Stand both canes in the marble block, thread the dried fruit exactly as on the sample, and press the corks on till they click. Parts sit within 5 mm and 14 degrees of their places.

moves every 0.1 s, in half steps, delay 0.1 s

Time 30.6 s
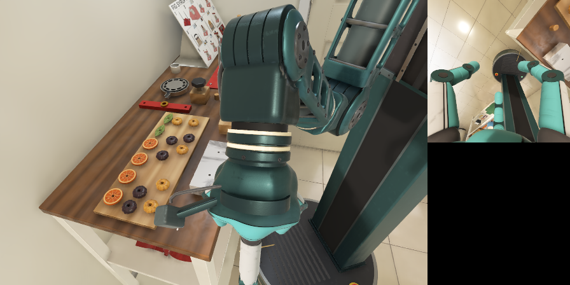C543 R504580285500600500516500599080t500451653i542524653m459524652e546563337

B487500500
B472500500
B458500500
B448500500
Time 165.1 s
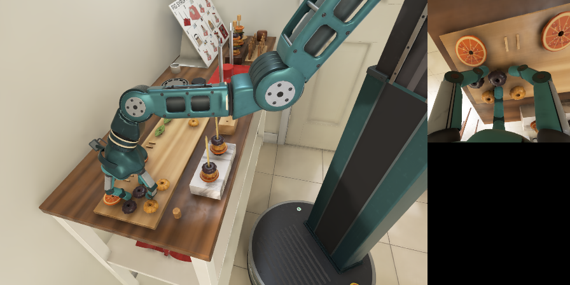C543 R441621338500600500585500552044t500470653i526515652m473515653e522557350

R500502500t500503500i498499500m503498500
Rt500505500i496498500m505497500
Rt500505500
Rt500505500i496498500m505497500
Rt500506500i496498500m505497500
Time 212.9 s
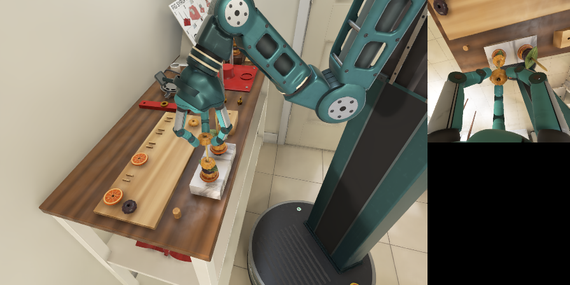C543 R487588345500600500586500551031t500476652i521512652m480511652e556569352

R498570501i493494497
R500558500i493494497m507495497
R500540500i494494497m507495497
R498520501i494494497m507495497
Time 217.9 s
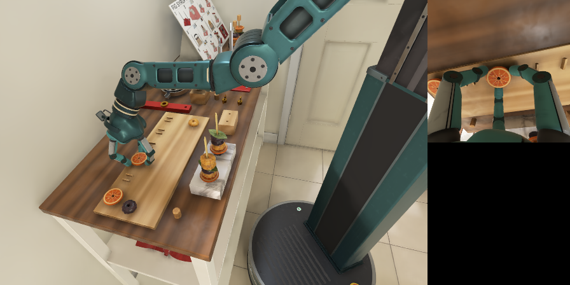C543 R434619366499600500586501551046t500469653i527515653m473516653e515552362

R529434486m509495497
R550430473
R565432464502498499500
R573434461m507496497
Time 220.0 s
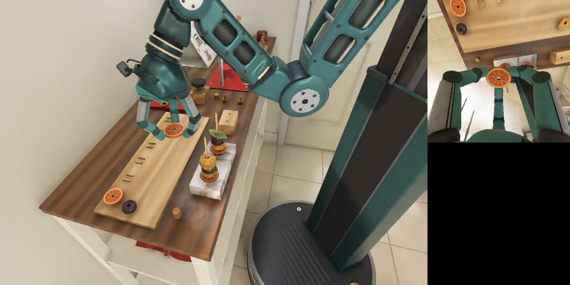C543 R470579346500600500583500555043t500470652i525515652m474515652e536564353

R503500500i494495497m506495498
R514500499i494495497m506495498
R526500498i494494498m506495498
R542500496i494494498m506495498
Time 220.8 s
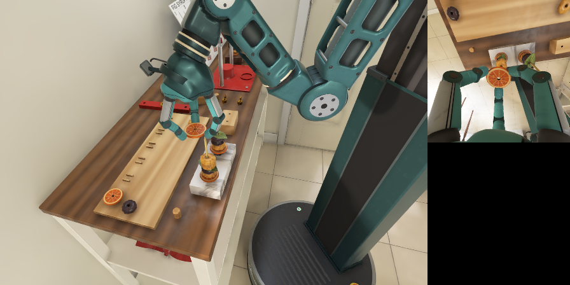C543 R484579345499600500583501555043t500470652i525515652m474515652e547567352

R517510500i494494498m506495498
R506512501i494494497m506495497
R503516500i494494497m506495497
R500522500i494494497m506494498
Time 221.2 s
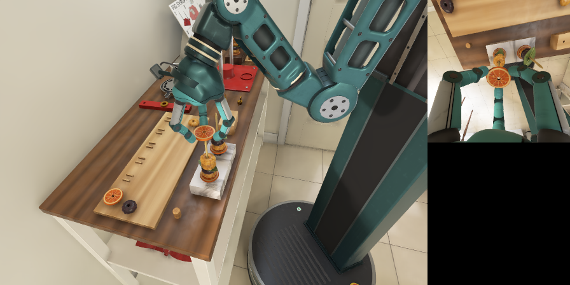C543 R486582344500600500583500555043t500470652i525515652m474515652e551568352

R500526500i494494497m506495498
R501532502i494494497m506495498
R500540503i494494498m506494498
R498550504i494494498m506494498
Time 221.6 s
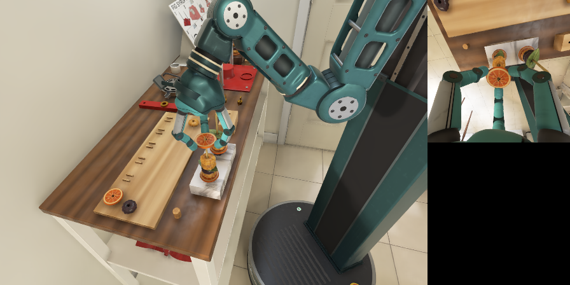C543 R486589345500600500583500555043t500470652i525514652m474515652e555569352

R500554503i494494498m506494498
R500544503i494494498m506494498
R500530503i494494498m506494498
R501516502i494494498m506494498
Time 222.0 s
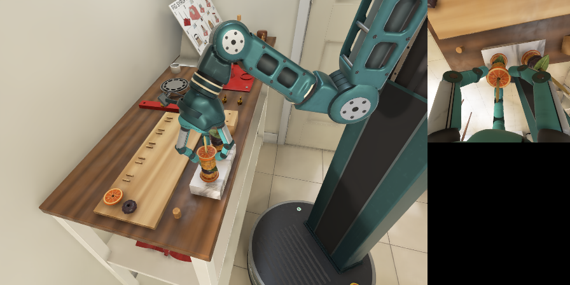C543 R486598345500600500583500555043t500470652i525515652m474515652e560569352

Ri494494497m506494497
Ri494494497m506494497
Ri494494497m506494498
Rt500504499i496496498m504496499
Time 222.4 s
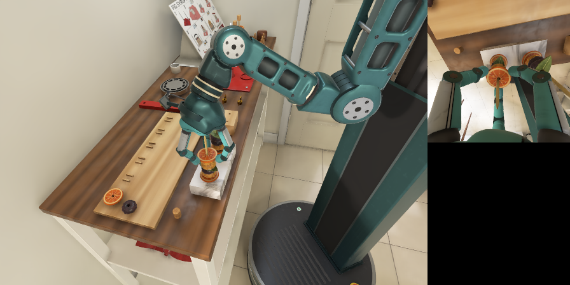C543 R486599345500600500583500555043t500470652i525515652m474515652e561569352

Rt500501500i498499500m501499500
R500496500t500499500i501500500m499500500
R500484500t500499500i501501500
R500468500t500498500i502501500m499501500
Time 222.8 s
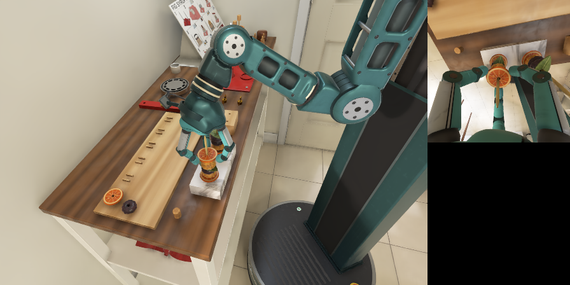C543 R486597345500600500583500555046t500468652i527515652m473516652e560569352

R498446501t500498500i502501500m498501500
R498430504t500494500i506503500m495503500
R492426523t500494500i507504500m494504500
R487436547t500495500
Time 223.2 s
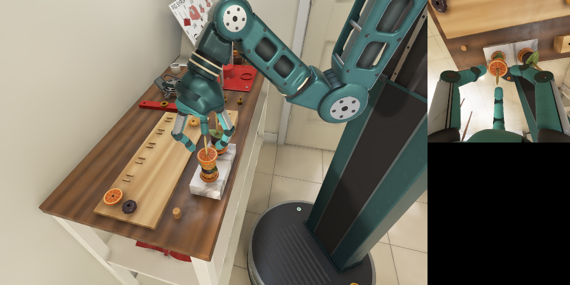C543 R486584348499600500583501555056t500463652i531518652m469518653e552568353

R481460572499502498500
R477486590
R477502600t500499500
R475510601502502499500
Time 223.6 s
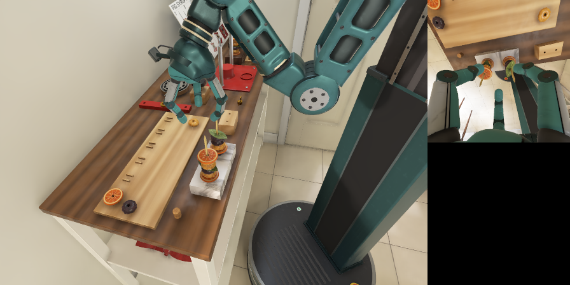C543 R482579366500600499584501554062t500461652i534520652m466520653e543566360

R476522595
R477538590501502502500
R479556583
R481566574
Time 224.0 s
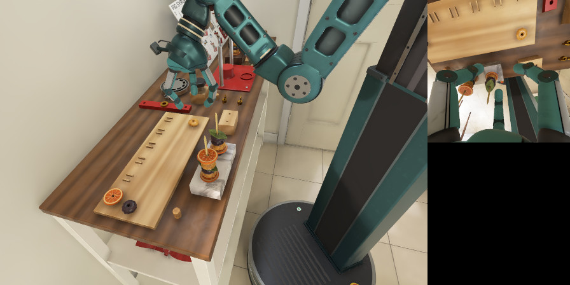C543 R477587385500600499585501553063t500460652i534520652m466520653e540564367

R483574568503502500500
R483576565
R486572558
R487562550501502502500
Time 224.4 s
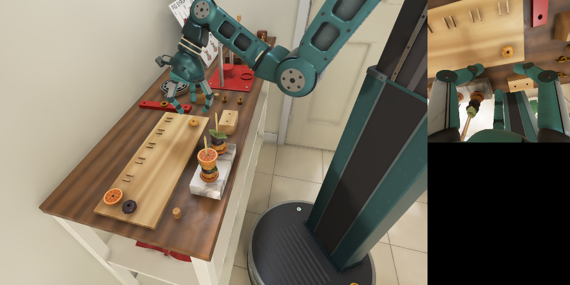C543 R474603400500600500585500553063t500460652i534520652m466520653e540563371

R491544534
R494526522
R497512510
R500506503
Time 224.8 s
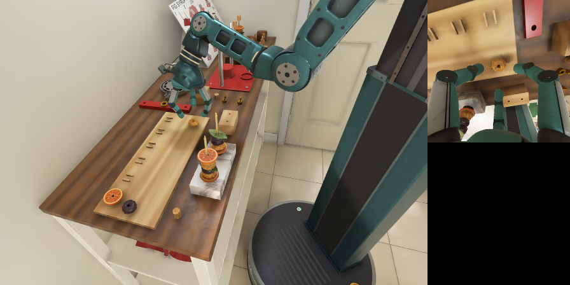C543 R473610405500600500585500552063t500460652i534520652m466520653e539562374

hold
R500500500
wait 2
R497512500t500505500i496498500m504497500
R497524500
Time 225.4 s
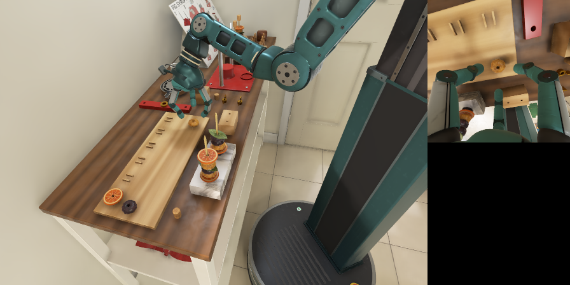C543 R472610405499600500586500552063t500460652i534520652m466520653e539562373

R497534500i496498500m504497500
R496536501t500504500i496498500m504497500
R497534500t500504500i496498500m504497500
R499528498t500504500i496498500m504497500
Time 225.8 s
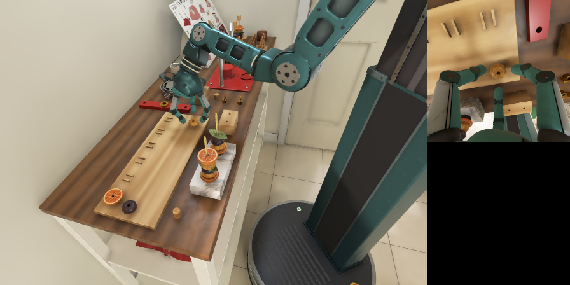C543 R472617406500600500585500552051t500466652i530517652m471517653e538562373

R500520500t500504500i496498500m504497500
R500510500t500504500i496498500m504497500
Rt500504500i496498500m504497500
Rt500504500i496498500m504497500
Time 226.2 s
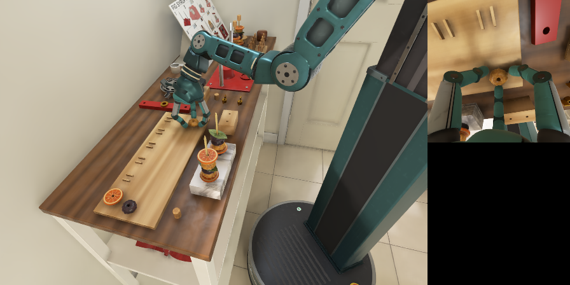C543 R471621406499600500585500552040t500471652i525515652m476514653e538562373

Rt500504500i496498500m504497500
R500498500t500504500i496498500m505497500
R500486500t500499500i499499500m501500500
R502470499t500502499i496498498m504497498
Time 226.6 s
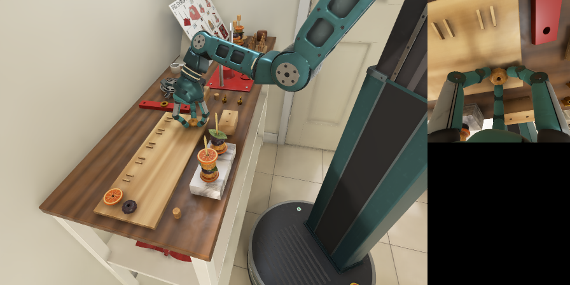C543 R471621405500600500585500552033t500475653i522513653m480512653e538562373

R507452492500502500500t500506497i492495496m508495495
R514438482499506498500
R522428466500508500500
R531426455500510500500m507496497
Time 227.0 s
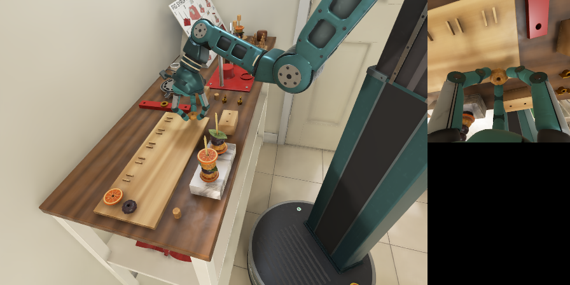C543 R473609403499600500587500549031t500475652i521512652m481511652e541564371

R538426447499512498500
R539426446499514498500
R539426446499514498500
R538428447499514498500
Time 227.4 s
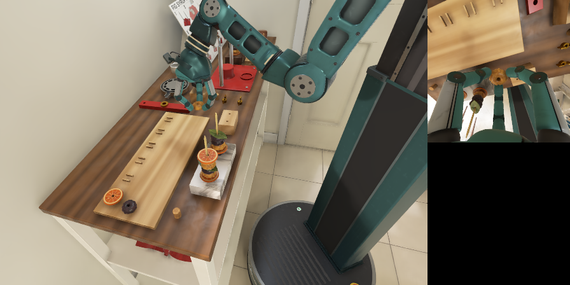C543 R481593391499600500591501541031t500475652i521512652m481511652e546566365

R533436453499512498500
R527446460500510500500
R519462471500508500500
R512476483
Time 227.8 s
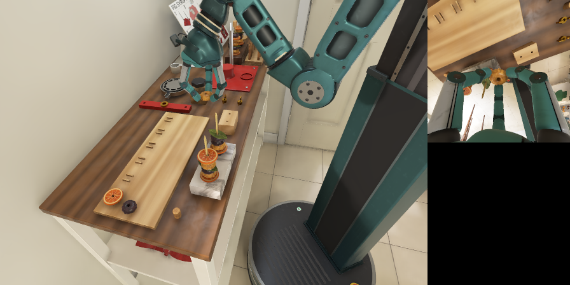C543 R488580382499600501594501533031t500475652i521512652m481511652e547567362

R507488492499502498500
R502494496
hold
hold
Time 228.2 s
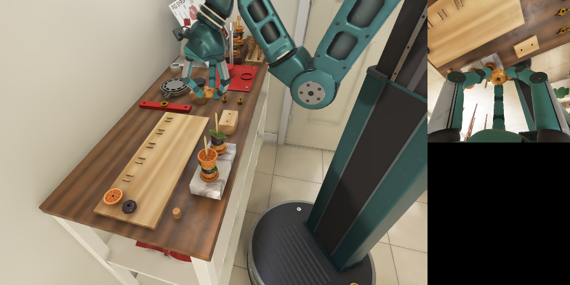C543 R489577380499600500595500532031t500475652i521512652m481511652e547566362

hold
hold
hold
R504500489
R508500477
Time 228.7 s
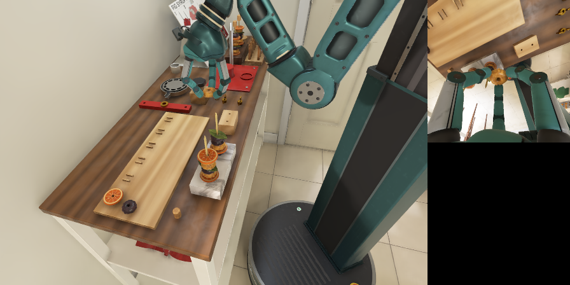C543 R489577379500600500595500532031t500475652i521512652m481511652e547567362

R512500459
R513498450i494495498m506495498
R514500452i494495497m506495498
R512502459i494495497
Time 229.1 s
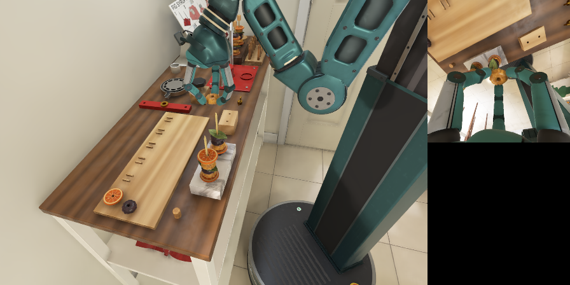C543 R492577370499600500595500532031t500475652i521512652m481511652e551568358

R507506472i494495497m506495497
R504508485i494495497m506495497
R502512493i494495497m506495497
R502516499i494495497m506495497
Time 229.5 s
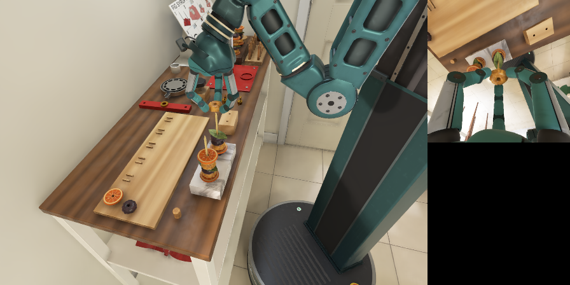C543 R493579365500600500595500532031t500475652i521512652m481511652e554568356

R500520500i494495497m506495497
R500526500i494495497m506495497
R500534500i494495497m506495497
R500540500i494495497m506495497
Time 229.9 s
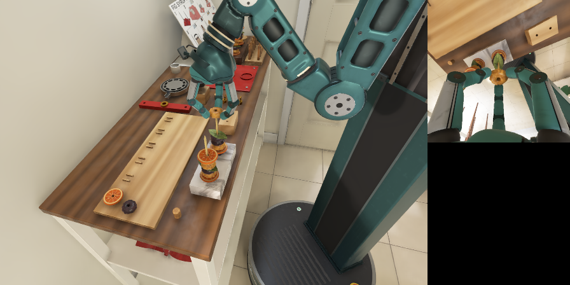C543 R493585365500600500595500532031t500475652i521512652m481511652e558569354

R500550500i494495497m506495497
R500554500i495495497m506495497
R500544500i495495497m506495497
R500530500t500506498i495494498m506495497
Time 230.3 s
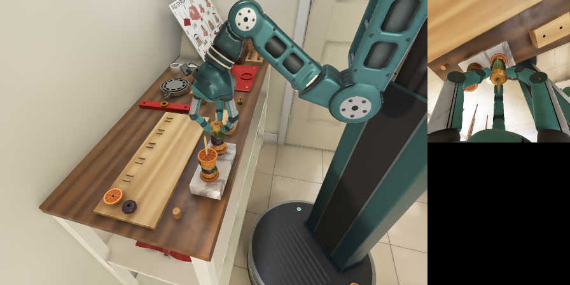C543 R493595365500600500595500532031t500475652i521512651m481511652e564569352

R500514500i495494498m506495497
Ri494494498m506495497
Ri494494497m506495497
R500500500i494494497m506495497
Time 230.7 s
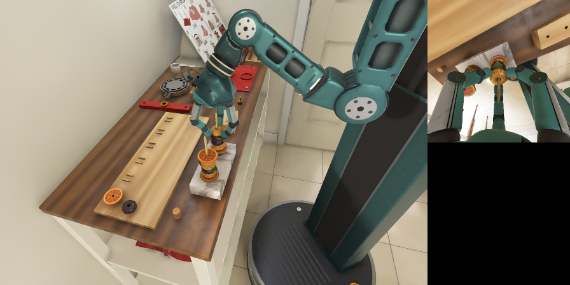C543 R493597365500600500595500532031t500476651i521512652m481511652e565569352

Rt500504499i496496498m504496498
R500498500t500501499i499498499m501499499
R500496500t500499500i501500500m499500500
R500484500t500499500i501501500m499501500
R500468500t500498500i502501500m499501500
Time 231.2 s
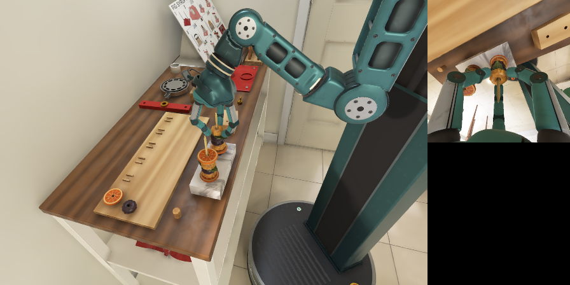C543 R493597365500600500595500532033t500474652i522513652m480512652e565569352

R497446500t500498500i502501500m498501500
R492430496t500494500i505503500m494504500
R473432480t500488500i510506500m488507500
R453446463499498498500i510506500m488507500
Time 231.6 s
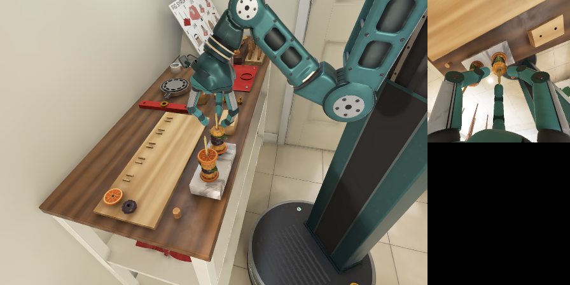C543 R491584365499600500595501532041t500470652i525515652m476514652e555569355

R434472452499496498500
R423496443500496500500t500497500
R419516438500496500500
R421528441500496500500
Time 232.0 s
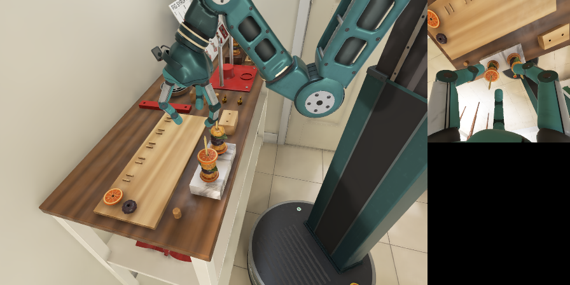C543 R476580354500600500594500534062t500461652i534520652m466520652e541566354

R427544445500496503500
R429556448500496503500
R431560451
R433562450498496501500
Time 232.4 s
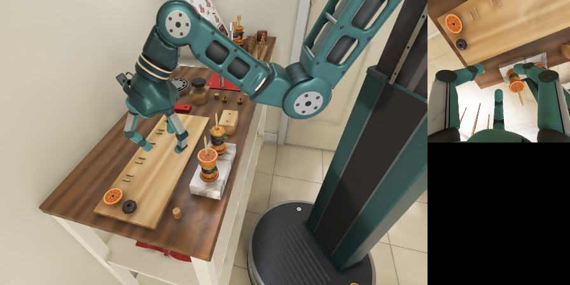C543 R460589342501600500593499537063t500461652i534520652m466520652e533563350

R433564450500496503500
R434564452500496503500
R441558457
R448550464500498503500
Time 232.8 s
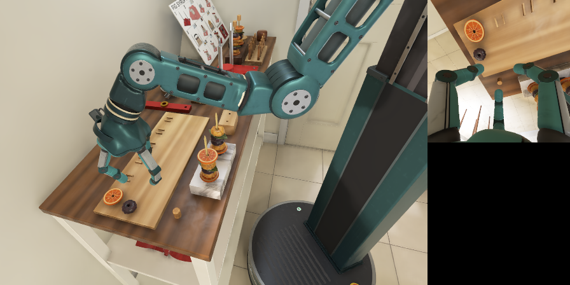C543 R446603332501600500592499539063t500461652i534520652m466520652e524559346

R464536475500498503500
R476524485
R487512492
hold
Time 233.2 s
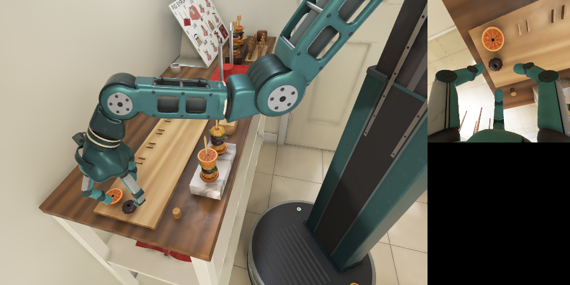C543 R438610327500600500591500540063t500461652i534520652m466520652e519555344

R500502500
hold
hold
hold
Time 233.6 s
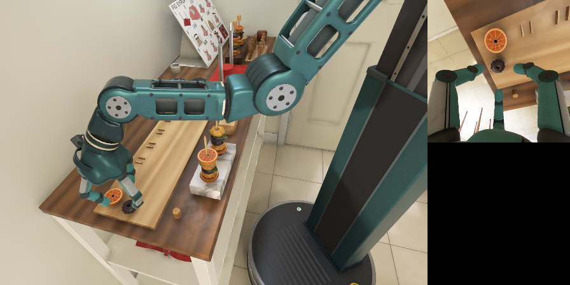C543 R438610327500600500591500540063t500461652i534520652m466520652e520556344

R498512501t500501500i498499500m502499500
R497524500t500504500i496498500m504498500
R496534498
R496538498i496498500m504498500
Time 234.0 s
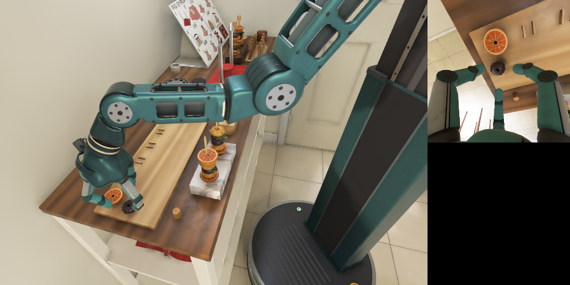C543 R438614327500600500592500540056t500464652i532518652m468518652e519555344

R497534500t500503500i497498500m504498500
R498528501t500503500i497498500m504498500
R500518500t500503500i497498500m504498500
R500510500t500503501i497498501m504498501
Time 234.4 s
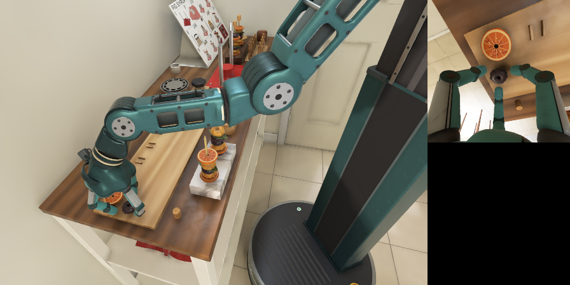C543 R437621327500600500592500540048t500467652i528516652m473516652e518555344

R500504500t500503501i497498501m504498501
Rt500504500i496498500m504498500
Rt500505500i495497500m505497500
R500502500t500505500i495497500m505497500
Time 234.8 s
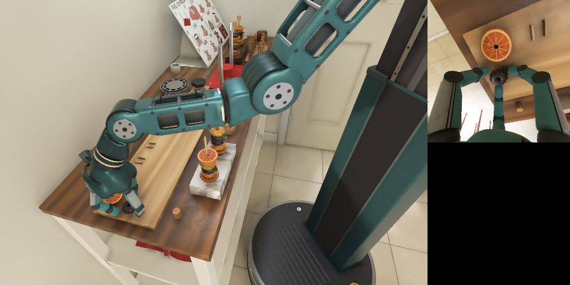C543 R437621327500600500592500540039t500471652i524514653m477513653e518555344

Rt500504500i495497500m505497500
R500498500t500505500i495497500m505497500
R500486500t500501500i498499499m502499499
R501468502t500504498i494497497m506497497
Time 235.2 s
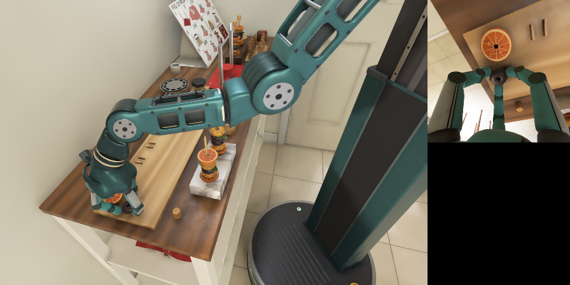C543 R437620327500600500592500540033t500475653i521512653m479512654e518555344

R513446508500498500500t500507497i490494495m510494495
R528432517i491495496m509495496
R547428530500498500500t500506498
R561428539500496500500
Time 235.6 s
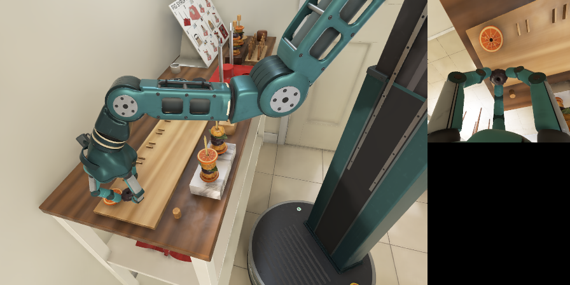C543 R443606330499600500591501541031t500475652i520512652m480511653e524559346

R569430543
R569430543500496497500
R569430543500496497500
R568430541500496497500
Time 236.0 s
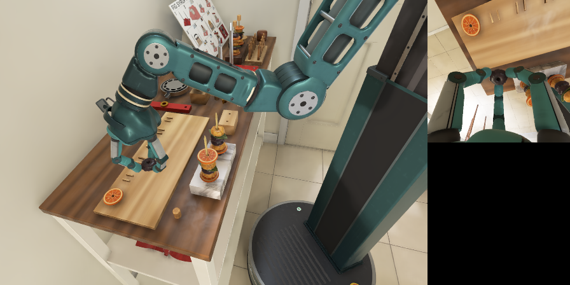C543 R458591339499600500590501544030t500475652i520512652m480511652e534563350

R563436538500496497500
R553444535
R539462526500498497500
R524476515
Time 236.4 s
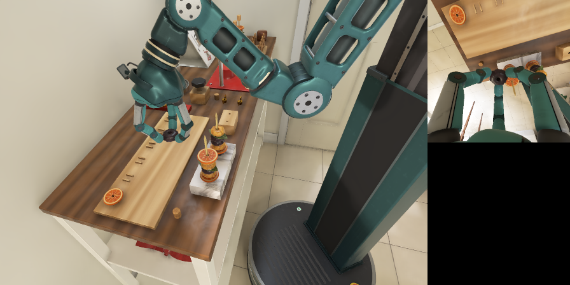C543 R470579346499600500589501546030t500475652i520512652m480511652e537564353

R510488507
R502494503
R501498502
hold
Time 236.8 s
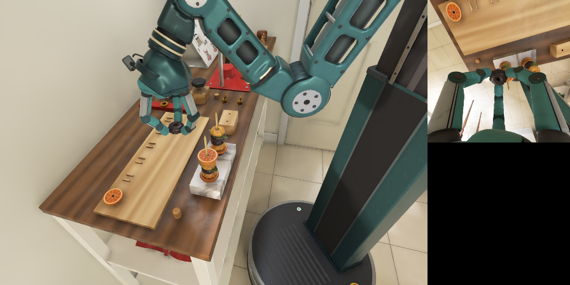C543 R472577347500600500589500546030t500475652i520512652m480511652e536564353

hold
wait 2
R512500499
R526500498
R542500496
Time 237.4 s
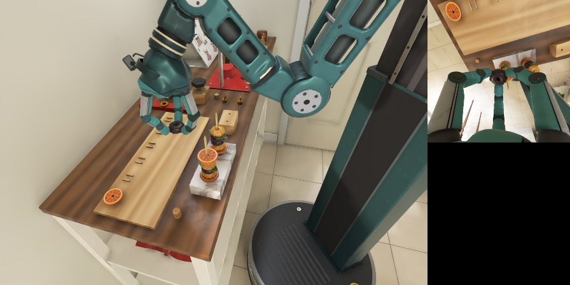C543 R473578347500600500589500546030t500475652i520512652m480511652e538565353

R552500493
R551500495
R542502496
R529506499
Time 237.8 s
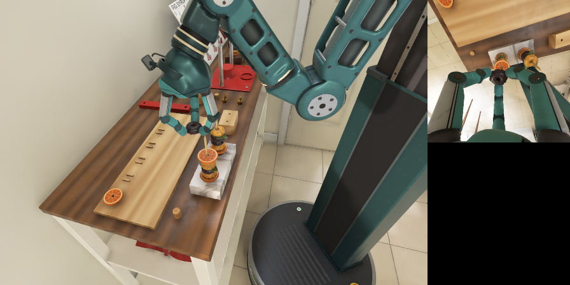C543 R483577345499600500589501546030t500475652i520512652m480511652e546567352

R514508499
R506512501
R503516500
R502520499
